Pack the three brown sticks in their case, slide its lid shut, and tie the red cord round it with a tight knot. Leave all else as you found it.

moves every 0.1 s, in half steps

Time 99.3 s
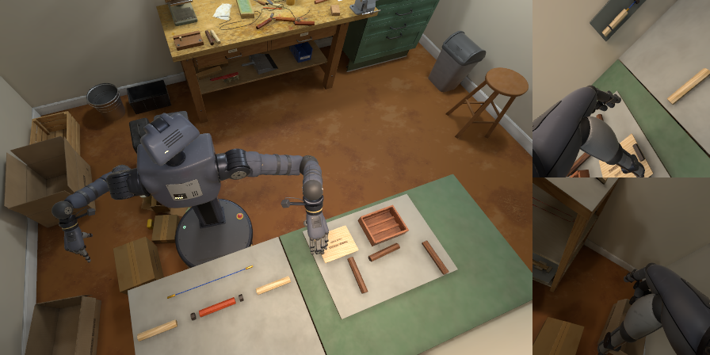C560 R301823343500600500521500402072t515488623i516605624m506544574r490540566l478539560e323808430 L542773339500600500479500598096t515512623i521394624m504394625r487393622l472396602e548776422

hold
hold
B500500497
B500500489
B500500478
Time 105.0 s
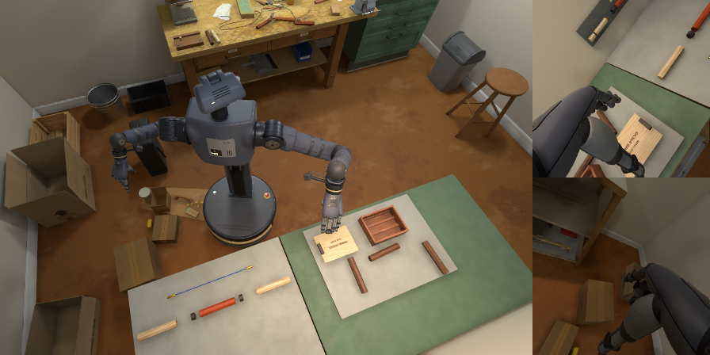C560 R329823426500600500497500400072t515488623i516605624m506544574r490540566l478539560e371808506 L562773363500600500504500600096t515512623i521394624m504394625r487393622l472396602e587776442

R500500498 B500500584
B500500584
B500500584
B500500582
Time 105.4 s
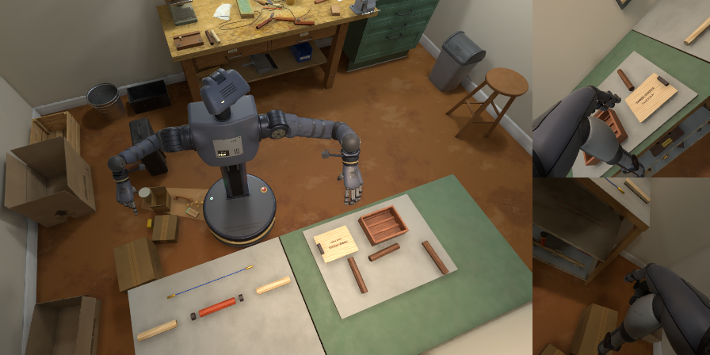C560 R341823399500600500519500402072t515488623i516605624m506544574r490540566l478539560e363808483 L582773390500600500482500598096t515512623i521394624m504394625r487393622l472396602e589776477

R500500502 B500500580
B500500578
B500500575
B500500571
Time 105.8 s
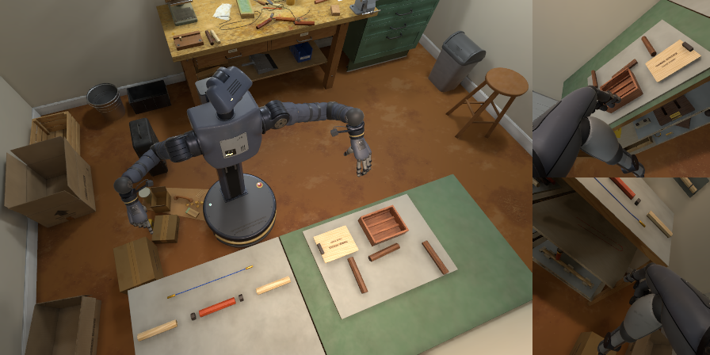C560 R364823372500600500544500410072t515488623i516605624m506544574r490540566l478539560e362808462 L598773427500600500456500590096t515512623i521394624m504394625r487393622l472396602e583776509

B500500567
B500500562
L500500498 B500500557
B500500551
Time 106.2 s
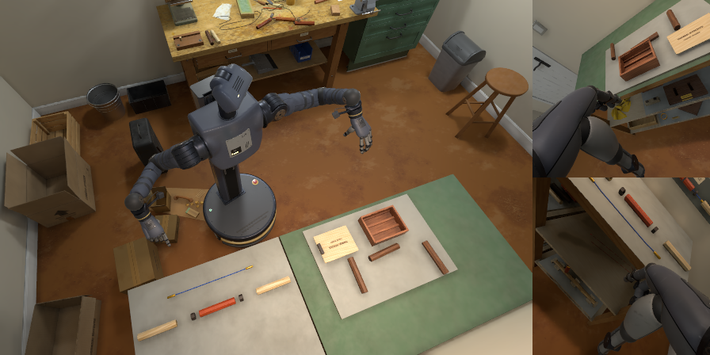C560 R382823358500600500559500419072t515488623i516605624m506544574r490540566l478539560e365808445 L603773452500600500441500581096t515512623i521394624m504394625r487393622l472396602e573776533

R498500500 B500500545
B500500539
B500500532
L500498498 B500500525
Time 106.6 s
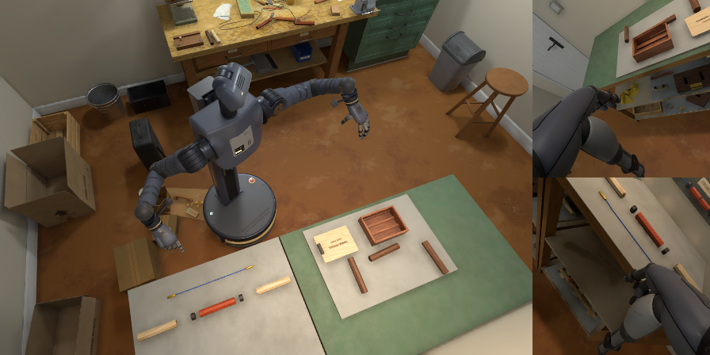C560 R398823349500600500570500429072t515488623i516605624m506544574r490540566l478539560e368808434 L604773474500600500430500572096t515512623i521394624m504394625r487393622l472396602e564776547

B500500518
R498500500 L500500498 B500500511
hold
L500500498
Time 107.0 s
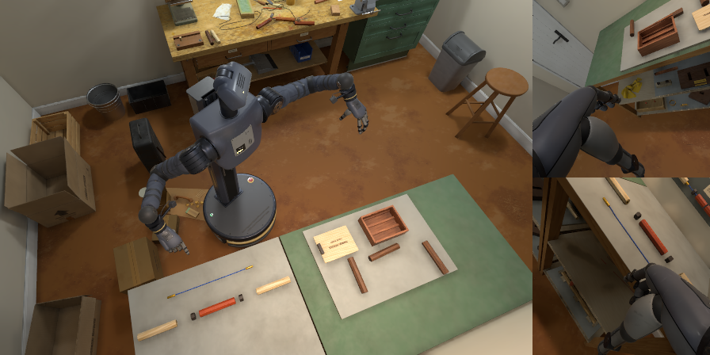C560 R402823347500600500573500431072t515488623i516605624m506544574r490540566l478539560e370808431 L604773479500600500428500569096t515512623i521394624m504394625r487393622l472396602e561776551

hold
hold
hold
hold
R500502500 L500502500
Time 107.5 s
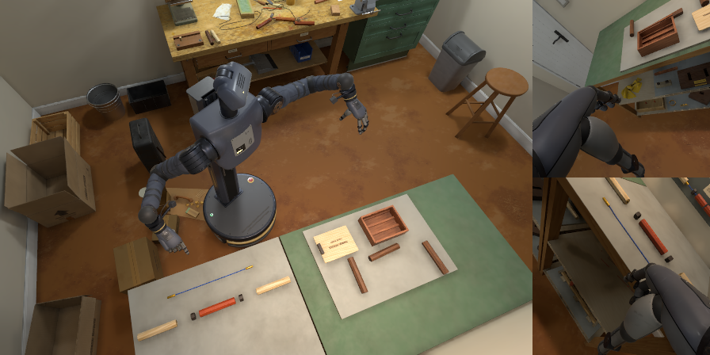C560 R402823347500600500572500431072t515488623i516605624m506544574r490540566l478539560e370808431 L604773479500600500428500569096t515512623i521394624m504394625r487393622l472396602e561776551

R500508500e500508500 L500508500e500508500
R500516500e500516500 L500516500e500516500
R500524500e500524498 L500524500e500524500
R500530500e500532498 L500530500e500530500
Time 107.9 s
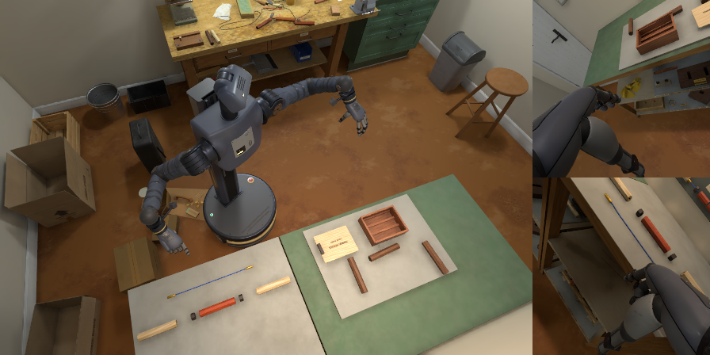C560 R402827347500600500572500431072t515488623i516605624m506544574r490540566l478539560e370812432 L604777479500600500428500569096t515512623i521394624m504394625r487393622l472396602e561779551

R500536500e500538500 L500536500e500538500
R500544500e500540502 L500544500e500544500
R500550500e502544504 L500550500e498550500
R500550500e502544504 L500550500e498550500
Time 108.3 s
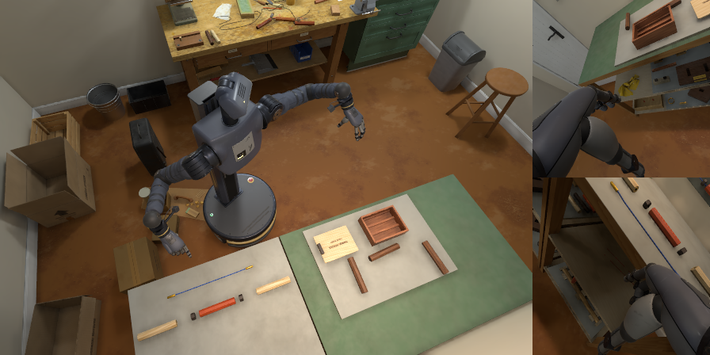C560 R402837347500600500572500431072t515488623i516605624m506544574r490540566l478539560e370820432 L604787479500600500428500569096t515512623i521394624m504394625r487393622l472396602e561789551

R500544500e502542500 L500544500e500544500
R500540500e500540500 L500540500e500540500
R500538500e500540500 L498538500e500538500
R500540500e500540500 L500540500e500540500
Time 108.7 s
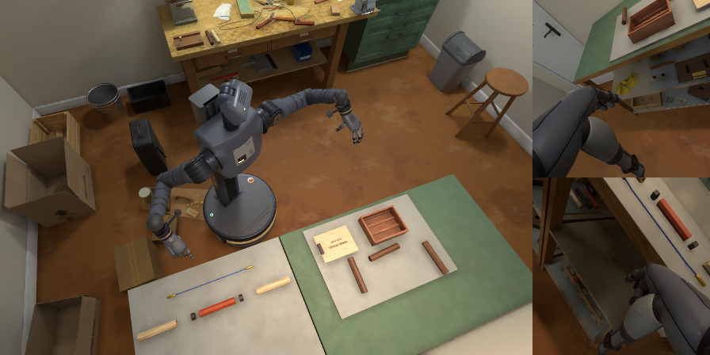C560 R402846347500600500572500431072t515488623i516605624m506544574r490540566l478539560e370829432 L604796479500600500428500569096t515512623i521394624m504394625r487393622l472396602e560798551

R500538500e500540500 L500540500e500538500
R500540500e500540500 L500540500e500540500
R500540500e500540500 L500538500e500540500
R500540500e500540500 L500538500e500538500
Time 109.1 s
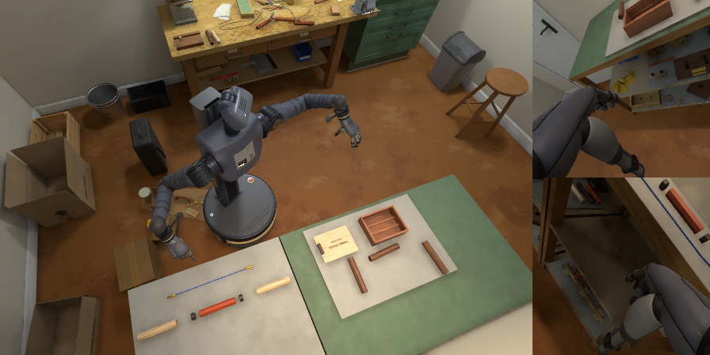C560 R402855347500600500572500431072t515488623i516605624m506544574r490540566l478539560e371838432 L604805479500600500428500569096t515512623i521394624m504394625r487393622l472396602e560807551

R500538500e498538498 L500538500e500538500
R500540500e500540500 L500542500e500542500
R500540500e500540500 L500542500e500542500
R500540500e500540500 L500540500e500538500
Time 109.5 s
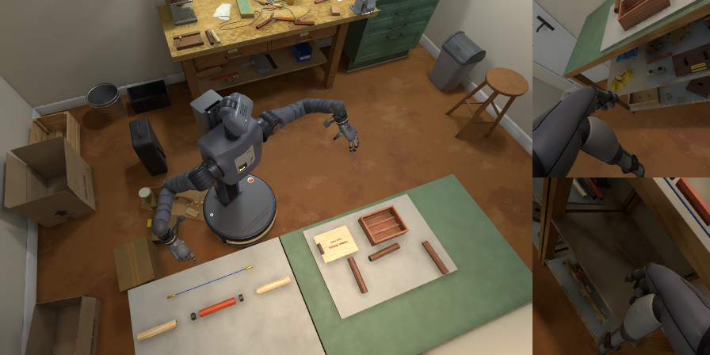C560 R402864347500600500572500431072t515488623i516605624m506544574r490540566l478539560e370847432 L604814479500600500428500569096t515512623i521394624m504394625r487393622l472396602e560816551

R500538500e500540498 L500538500e502538500
R500540500e500542500 L500540500e500540500
R500540500e500542500 L500540500e500540500
R500542500e500540500 L500542500e500542500
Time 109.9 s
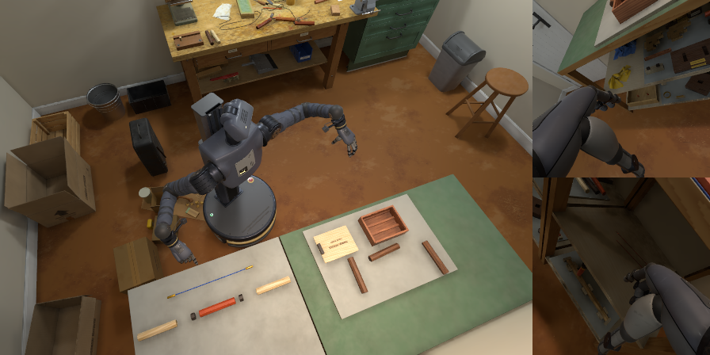C560 R402873347500600500572500431072t515488623i516605624m506544574r490540566l478539560e371856432 L604823479500600500428500569096t515512623i521394624m504394625r487393622l472396602e560824551

R500540500e500540500 L500540500e500540500
R500538500e498540500 L498538500e502538500
R500542500e500542500 L500540500e500542500
R500542500e500542500 L500542500e500542500
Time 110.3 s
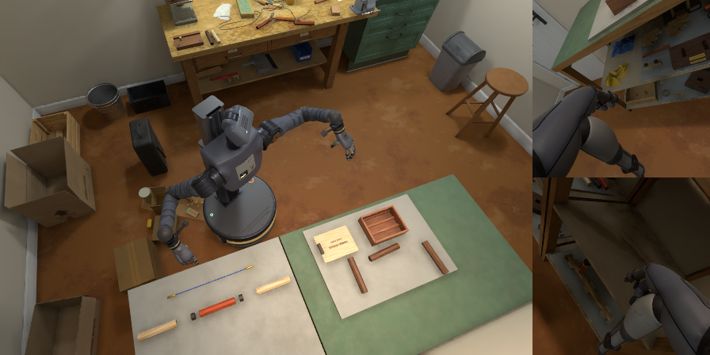C560 R402882347500600500572500431072t515488623i516605624m506544574r490540566l478539560e370865432 L604832479500600500428500569096t515512623i521394624m504394625r487393622l472396602e560833551

R500540500e500542500 L500540500e500540500
R500540500e500540500 L500540500e500540500
R500540500e500540500 L500538500e500540500
R500542500e500540500 L500542500e500540500
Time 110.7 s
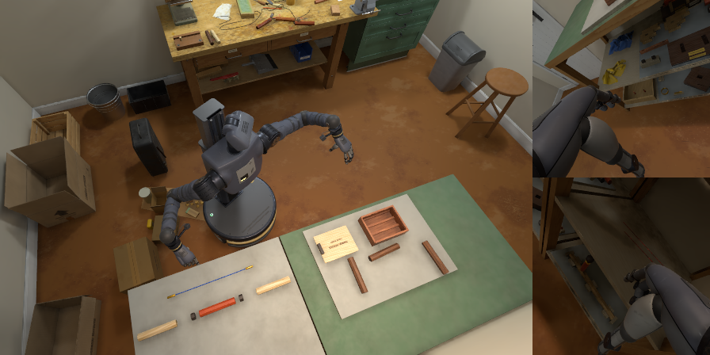C560 R402890347500600500572500431072t515488623i516605624m506544574r490540566l478539560e370874432 L604839479500600500428500569096t515512623i521394624m504394625r487393622l472396602e560842551

R500540500e500540500 L500542500e500542500
R498538500e500540500 L500538500e500540500
R500538500e500540498 L500536500e502538500
R500536500e498540498 L500534500e502534500
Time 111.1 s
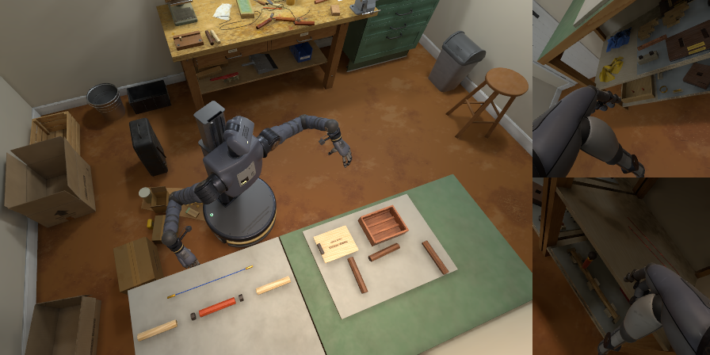C560 R402898347500600500572500431072t515488623i516605624m506544574r490540566l478539560e370883432 L604848479500600500428500569096t515512623i521394624m504394625r487393622l472396602e561851551

R500528500e494538494 L500530500e504530502
R500520500e496528496 L500520500e502522502
R500514500e498514498 L500512500e502514500
Re500504500
